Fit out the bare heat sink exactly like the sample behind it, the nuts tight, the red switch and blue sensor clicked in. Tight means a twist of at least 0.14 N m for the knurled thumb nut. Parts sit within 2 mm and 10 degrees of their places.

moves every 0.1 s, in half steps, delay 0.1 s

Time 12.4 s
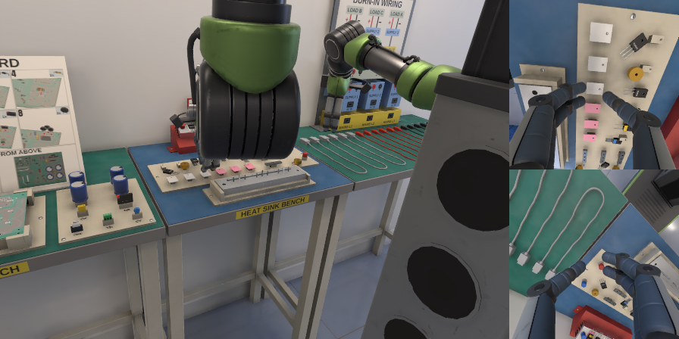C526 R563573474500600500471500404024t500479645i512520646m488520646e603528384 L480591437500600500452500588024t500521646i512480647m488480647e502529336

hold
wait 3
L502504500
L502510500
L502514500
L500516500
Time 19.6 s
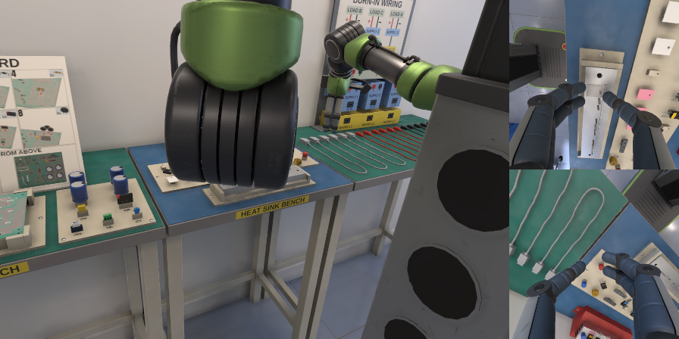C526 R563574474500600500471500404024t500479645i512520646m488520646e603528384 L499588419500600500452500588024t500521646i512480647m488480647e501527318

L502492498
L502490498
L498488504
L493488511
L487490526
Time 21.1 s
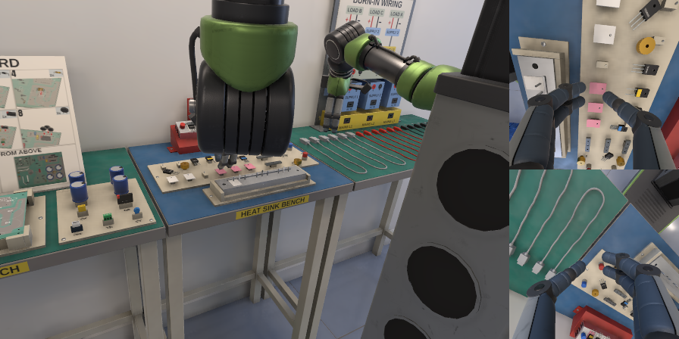C526 R563574474500600500471500404024t500479645i512520646m488520646e603528384 L489591441500600500452500588024t500521646i512480647m488480647e502529340

L500506500
hold
hold
hold
L500500498
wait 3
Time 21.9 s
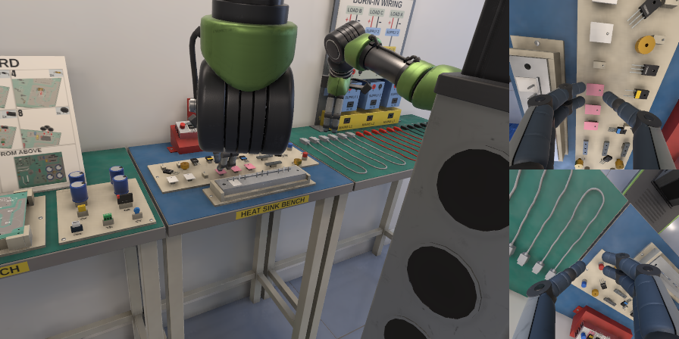C526 R563574474500600500471500404024t500479645i512520646m488520646e603528384 L489592442500600500452500588024t500521646i512480647m488480647e502529340

L502504500
L502508500
L502514500
L500516500
L500514498
L500510498
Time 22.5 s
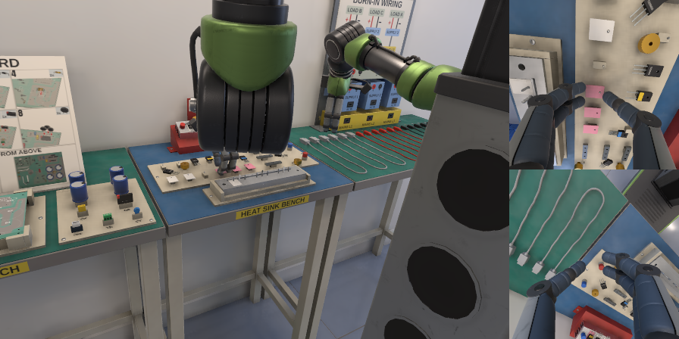C526 R563574474500600500471500404024t500479645i512520646m488520646e603528384 L489595442500600500452500588024t500521646i512480647m488480647e502529341

hold
hold
hold
Lt500495500i500505500m500504500
Lm500505500
Lt500495500i500506500m500505500
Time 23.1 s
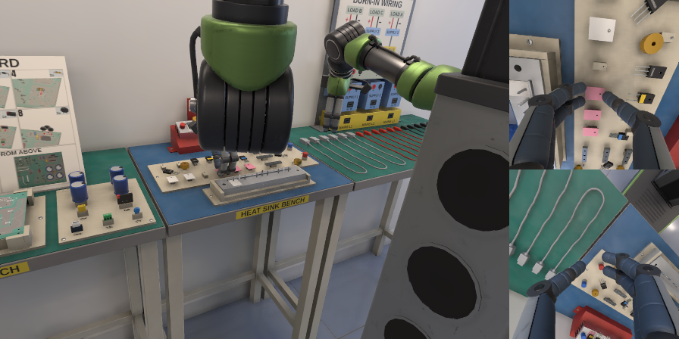C526 R563574474500600500471500404024t500479645i512520646m488520646e603528384 L489595442500600500452500588019t500518646i512482647m488482647e502529341

Lt500494500i500501500m500505500
Lm500505500
Lt500495500m500505500
Lt500498499i500502499m500502499
Lt500495498i500505499m500504498
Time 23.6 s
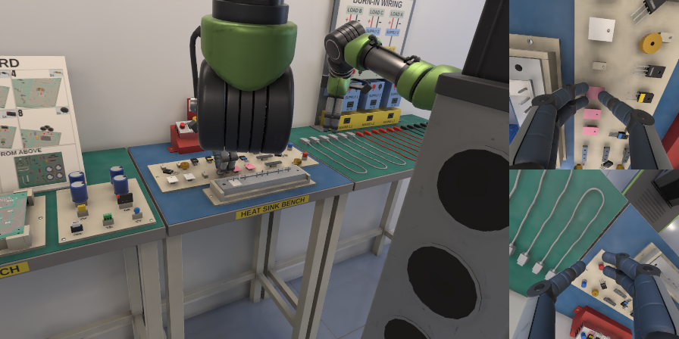C526 R563574474500600500471500404024t500479645i512520646m488520646e603528384 L489595442500600500452500588013t500514646i512484647m488485647e502529341

hold
Li500504499
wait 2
L500500498
L500498498
L500494498
L502490498
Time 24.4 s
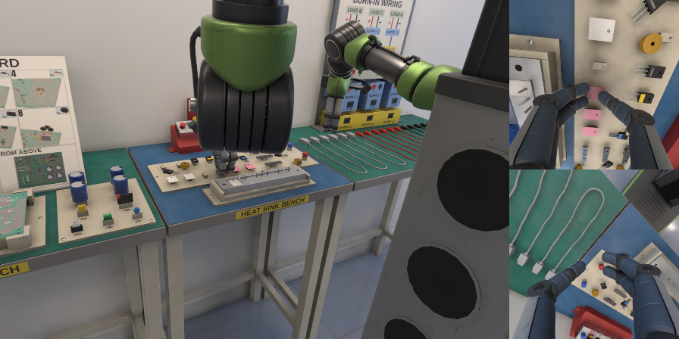C526 R563574474500600500471500404024t500479645i512520646m488520646e603528384 L489595442500600500452500588012t500514646i512485647m488485647e502529341

L502486498
L504482496
L509476489
L520470478
L534466462
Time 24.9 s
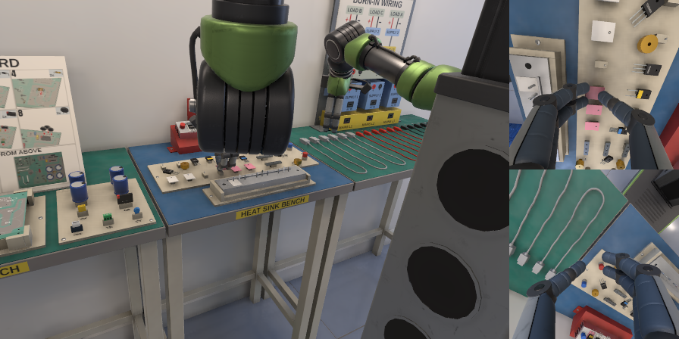C526 R563574474500600500471500404024t500479645i512520646m488520646e603528384 L491591440500600500452500588012t500514646i512485647m488485647e502529338

L548462446
L559470435
L562482430
L553492437
L543498451
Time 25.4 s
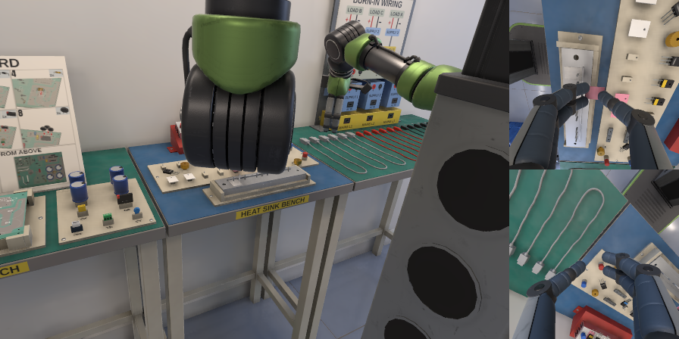C526 R563574474500600500471500404024t500479645i512520646m488520646e603528384 L502585427499600500452499588012t500514646i512485647m488485647e501528326

L528502466
L520504480
L511506489
hold
L502504498
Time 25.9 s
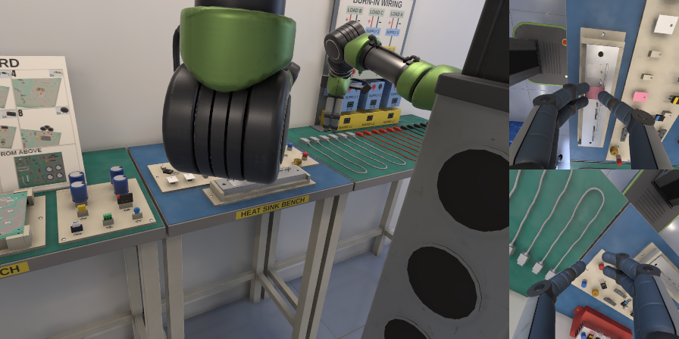C526 R563574474500600500471500404024t500479645i512520646m488520646e603528384 L506586423500600500452500588012t500514646i512485647m488485647e500527322

hold
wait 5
L500500498
L500502498
L500506498
L500506498
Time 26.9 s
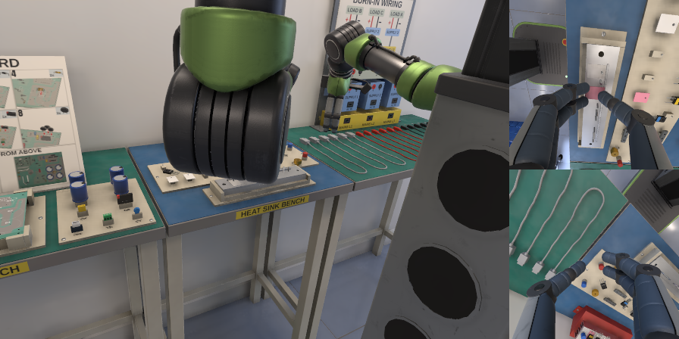C526 R563574474500600500471500404024t500479645i512520646m488520646e603528384 L506587423500600500452500588012t500514646i512485647m488485647e500527322

L500508498
L500506498
hold
L502502498
hold
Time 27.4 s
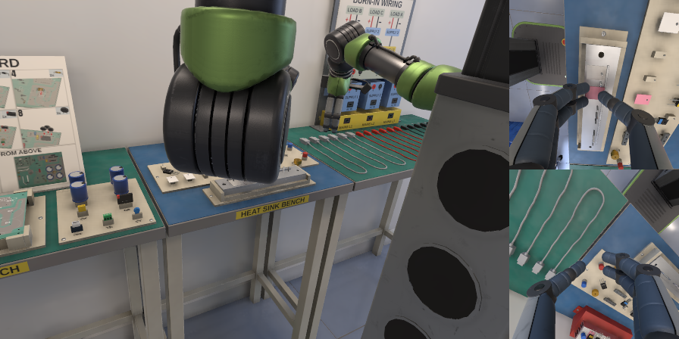C526 R563574474500600500471500404024t500479645i512520646m488520646e603528384 L506588423500600500452500588012t500514646i512485647m488485647e500527322

hold
hold
Lt500496498i500503499m500503499
Lt500501499i500500499m500500499
L500498498t500505500i500496500m500496500
Lt500507500i500495500m500495500
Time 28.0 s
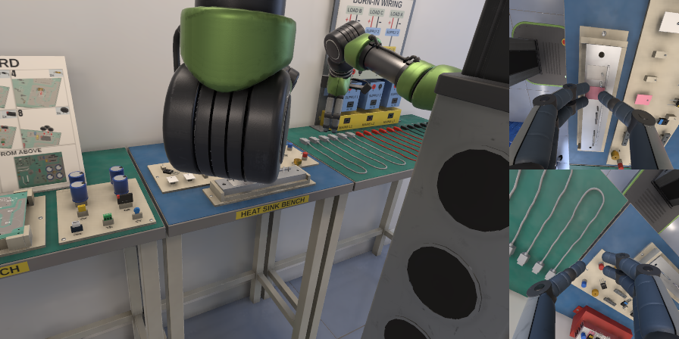C526 R563574474500600500471500404024t500479645i512520646m488520646e603528384 L506589423500600500452500588013t500515645i512485646m488485646e500527322

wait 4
L502498498
hold
L502496498
L500494498
L500492498
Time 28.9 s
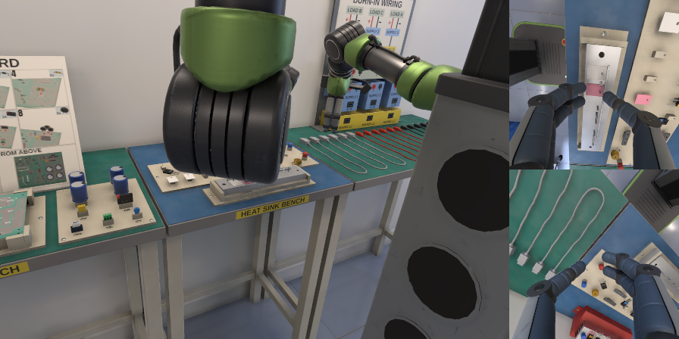C526 R563574474500600500471500404024t500479645i512520646m488520646e603528384 L506588423500600500452500588024t500521645i512480647m488480647e500527322

L500490498
L500488502
L499486508
L494488521
L488492534
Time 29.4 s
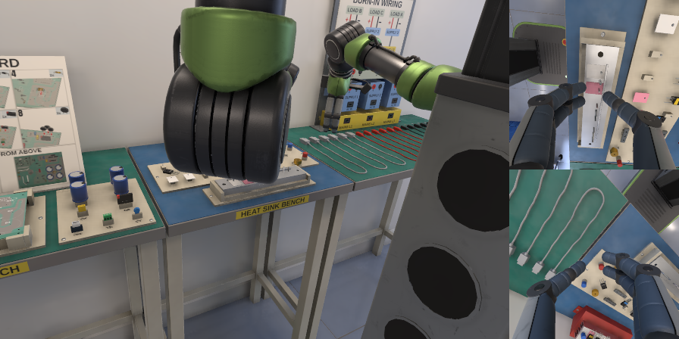C526 R563574474500600500471500404024t500479645i512520646m488520646e603528384 L506586424500600500452500588024t500521645i512480647m488480647e500528324

L482498550
L478500571500498500500
L475508579
L475516577
L477522565500498500500
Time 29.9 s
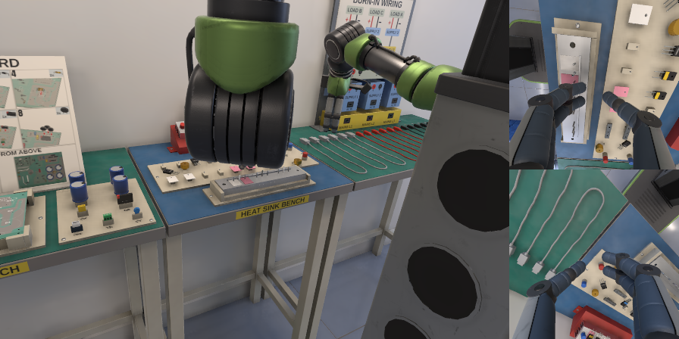C526 R563574474500600500471500404024t500479645i512520646m488520646e603528384 L501587437500600500452501588024t500521645i512480647m488480647e502529338

L484520548
L490516531
L494514517
L497512506
R500498498
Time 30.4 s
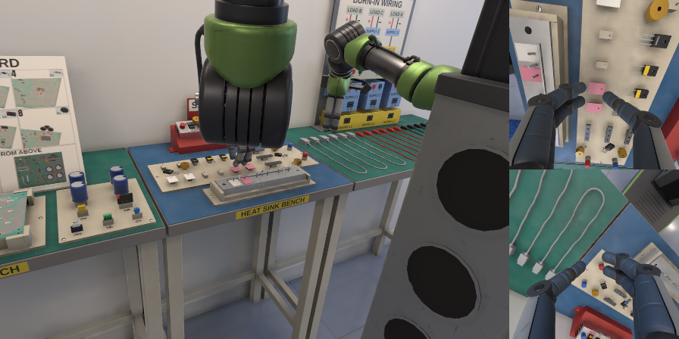C526 R563574474500600500471500404024t500479645i512520646m488520646e603528384 L499591446500600499451501587024t500521645i512480647m488480647e503528345

L500504500
hold
hold
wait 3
L502504498502502500500
L502510500
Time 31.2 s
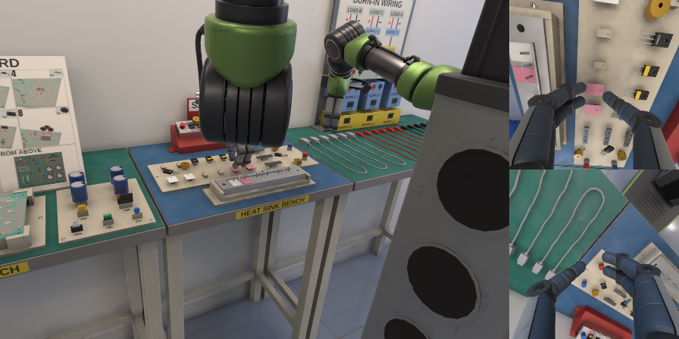C526 R563574474500600500471500404024t500479645i512520646m488520646e603528384 L498592447500600500451500587024t500521645i512480647m488480647e503528345

L502514500500504500500
L500514500500502500500
L500512500
L500510498
hold
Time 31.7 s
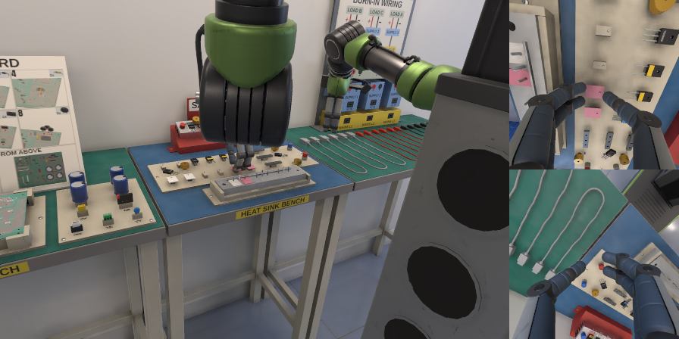C526 R563574474500600500471500404024t500479645i512520646m488520646e603528384 L499595447500600500452500588024t500521645i512480647m488480647e503528346

hold
hold
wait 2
Lt500495500i500505500m500505500
hold
Lt500495500i500505500m500505500
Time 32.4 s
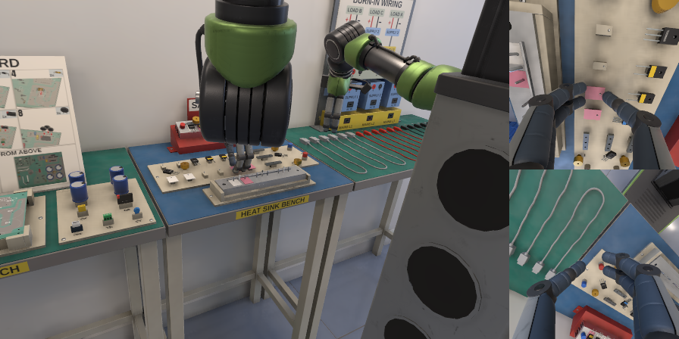C526 R563574474500600500471500404024t500479645i512520646m488520646e603528384 L499595447500600500452500588018t500518646i512483647m488483647e503528346

Lt500495500i500506500m500506500
Lt500495500i500506500m500506500
Lt500495500i500506500m500506500
Lt500498499i500502499m500502499
Lt500495498i500504498m500504498
hold
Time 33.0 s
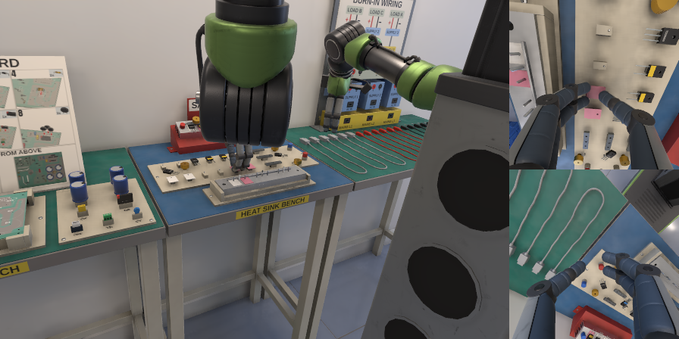C526 R563574474500600500471500404024t500479645i512520646m488520646e603528384 L499595447500600500452500588012t500515646i512486647m488486647e503528346

Lt500495498
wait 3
L500498498
L500496498
L500492498
L502486498
L504480496
L509476489
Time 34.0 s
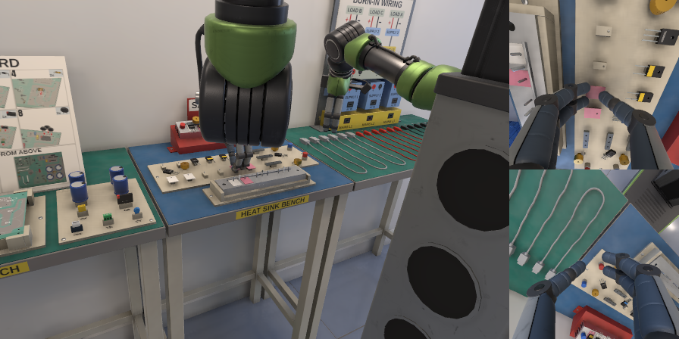C526 R563574474500600500471500404024t500479645i512520646m488520646e603528384 L499594447500600500452500588012t500515646i512486647m488486647e503528345

L515472476
L529466458
L541462441
L552468429
L554480425
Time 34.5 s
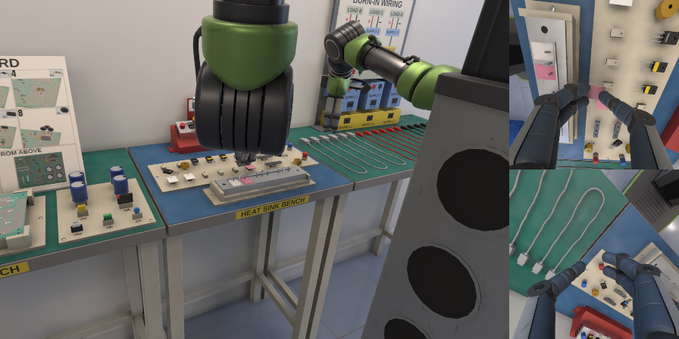C526 R563574474500600499471500404024t500479645i512520646m488520646e603528384 L504587439500600500452500588012t500515646i512486647m488486647e502529336

L549492434
L538496447
L526500465
L515504476
L509506487
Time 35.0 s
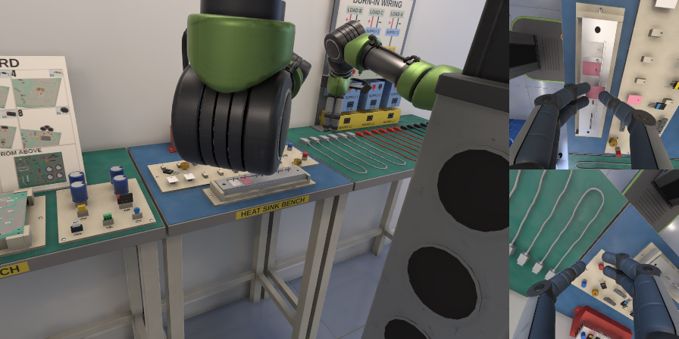C526 R563574474500600500471500404024t500479645i512520646m488520646e603528384 L513585427500600500452500588012t500515646i512486647m488486647e500528328

hold
L502504498
hold
hold
hold
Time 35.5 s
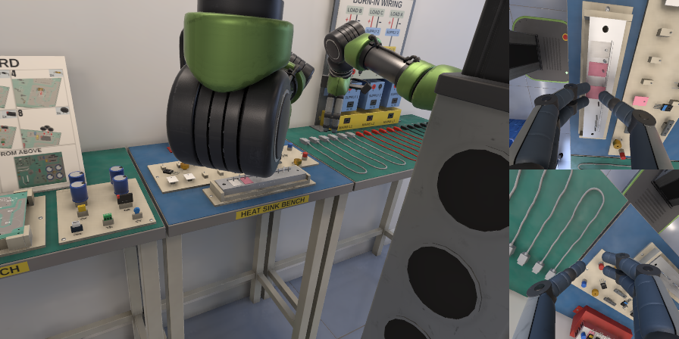C526 R563574474500600500471500404024t500479645i512520646m488520646e603528384 L513586426500600500452500588012t500515646i512486647m488486647e500528327

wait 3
L500500498
L500502498
L500506498
L500508498
L500508498
L500508498
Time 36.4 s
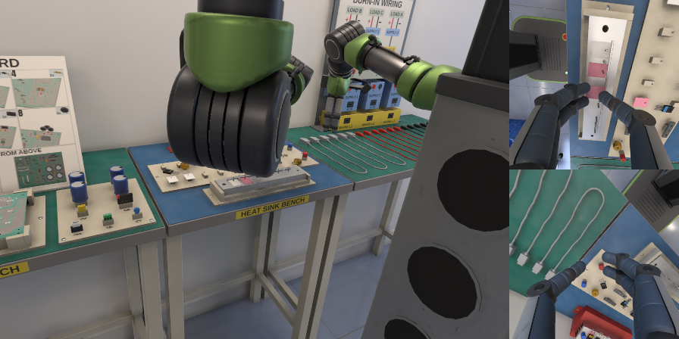C526 R563574474500600500471500404024t500479645i512520646m488520646e603528384 L513588426500600500452500588012t500515646i512486647m488486647e500528327

hold
hold
hold
R504498500
R508498499 Lt500498499i500502499m500502499
R512498501 L502498498t500502499i500497499m500498499
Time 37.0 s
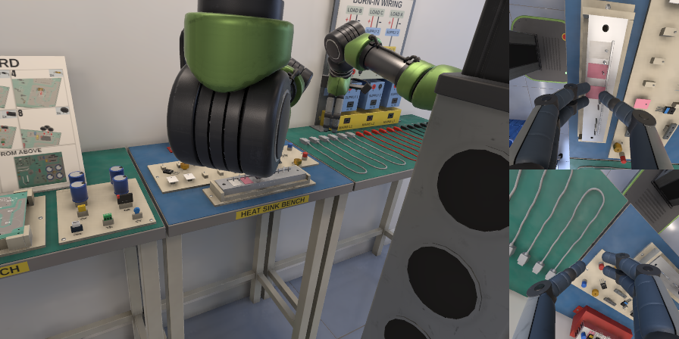C526 R564573474500600500471500404024t500479645i512520646m488520646e603528384 L513588426500600500452500588012t500515646i512486647m488486647e500528327

R518500500 L502496498t500505499i500494499m500495499
R527500503 L500494498t500506500m500494500
R535500504 L500494498
R551498508 L500492498
R566498510 L500488500m500499500
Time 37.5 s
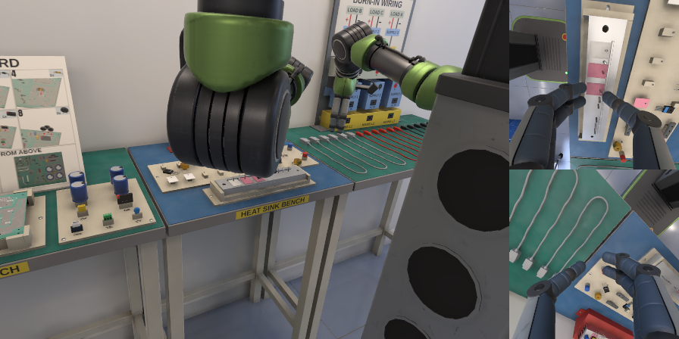C526 R570574475500600499471499404024t500479645i512520646m488520646e603528382 L513588426500600500452500588023t500521645i512480646m488480647e500528327

R572498510 L499486506
R565498508 L498488514
R549498506 L493492529
R533500504 L491496545
R518500502 L486500566
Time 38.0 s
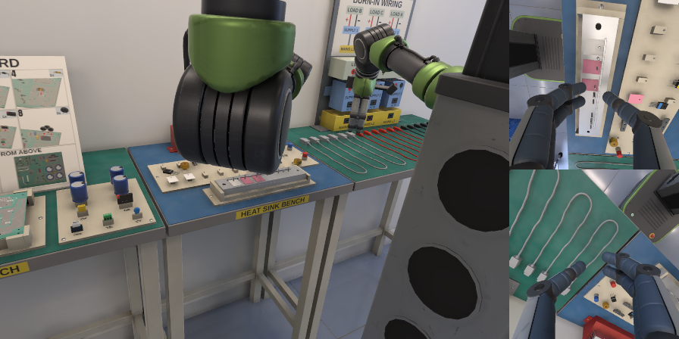C526 R582573477500600499471499404024t500479645i512520646m488520646e603528379 L512586431500600500452500588024t500521645i512480646m488480647e501528331

L484504582
L482512585
L483518577
L487520560
L489518544
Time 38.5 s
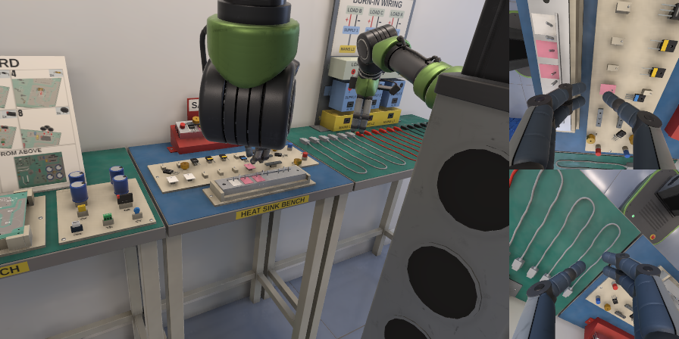C526 R583574477500600500471500404024t500479645i512520646m488520646e603528378 L509589448500600499452501588024t500521645i512480646m488480647e504528347

L495516525
L495512513
L498510502
L498506500
hold
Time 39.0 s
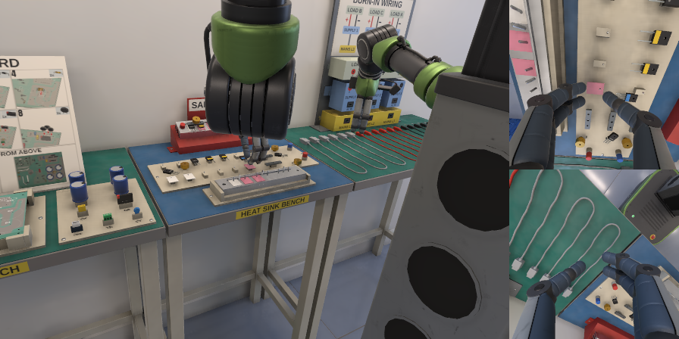C526 R583574477500600500471500404024t500479645i512520646m488520646e603528378 L508592452500600500452500588024t500521645i512480646m488480647e504528351

hold
L500500498
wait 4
R500498496
R498498496
hold
hold
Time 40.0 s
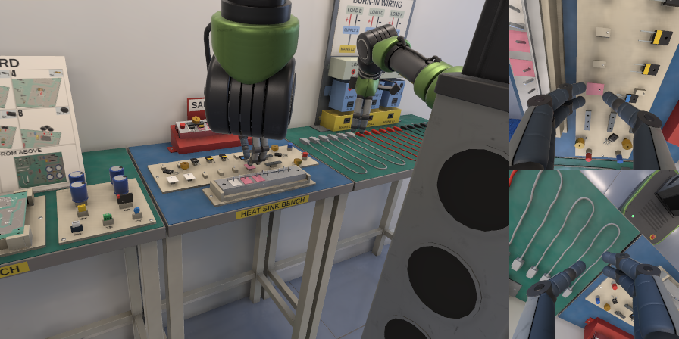C526 R583574477500600500471500404024t500479645i512520646m488520646e603528378 L508592452500600500452500588024t500521645i512480646m488480647e504528351

hold
L500504498
L498508498
L498512498
L500514498
L500512498
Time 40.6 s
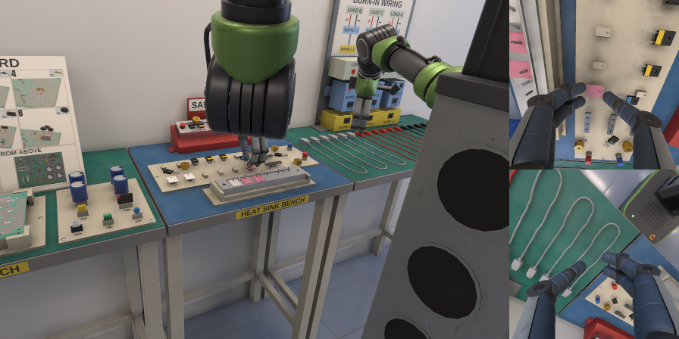C526 R583574477500600500471500404024t500479645i512520646m488520646e603528378 L508594452500600500452500588024t500521645i512480646m488480647e504528351

L500510498
hold
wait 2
Lt500496500i500503500m500504500
Lt500495500i500504500m500505500
Lt500495500m500505500
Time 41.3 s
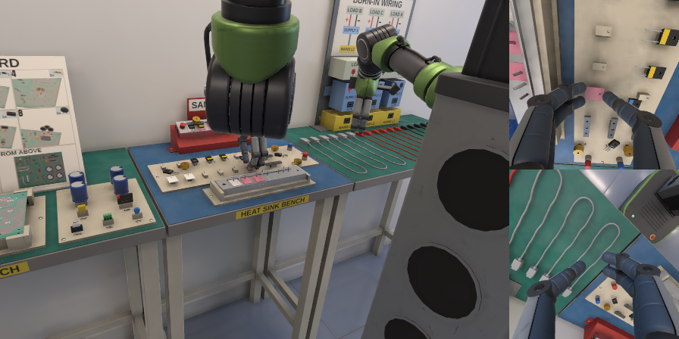C526 R583574477500600500471500404024t500479645i512520646m488520646e603528378 L508595452500600500452500588021t500520645i512481646m488482647e504528351

Lt500495500i500504500m500505500
Lt500495500i500504500m500505500
Lt500495500i500504500m500505500
Lt500499500i500499500m500501499
Lt500496498i500502499m500504498
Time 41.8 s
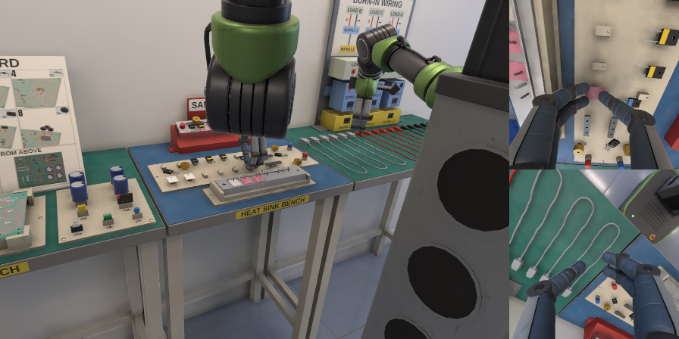C526 R583574477500600500471500404024t500479645i512520646m488520646e603528378 L508595452500600500452500588012t500515646i512485647m488486648e504528351

Lt500495498i500503499
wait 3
L502498498
L502496498
L500492498
L500486498
